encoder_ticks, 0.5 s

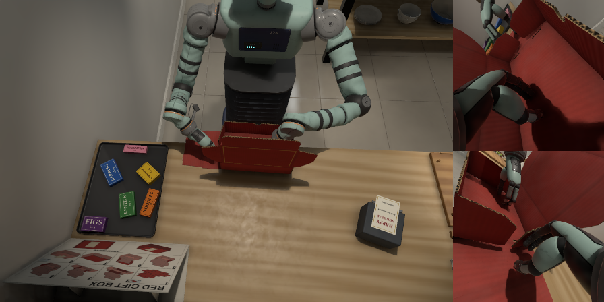R joints 27 20 7 114 92 -111 15, 481 -177 895, 4 26 -97, 67 71 22, 30, tips 13 18 104, 17 60 105, 3 61 106. L joints 60 37 -48 104 87 -85 14, 487 36 878, 11 12 -99, -27 96 9, 30, tips 13 -18 105, 18 -60 105, 4 -61 105. Torso joints 221. Base. Camera 980 -50 1924, -43 -6 -90, -8 100 -3
2353,2275,2126,3343,3093,791,2214,30,13,18,104,17,60,105,3,61,106,2728,2474,1507,3232,3036,1076,2208,30,13,-18,105,18,-60,105,4,-61,105,221,0,0,2048

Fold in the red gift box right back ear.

2423,2223,2045,3275,3109,758,1922,30,13,18,104,18,60,105,3,61,105,2725,2469,1499,3223,3031,1075,2204,36,13,-18,105,20,-72,106,4,-61,105,220,0,0,2048
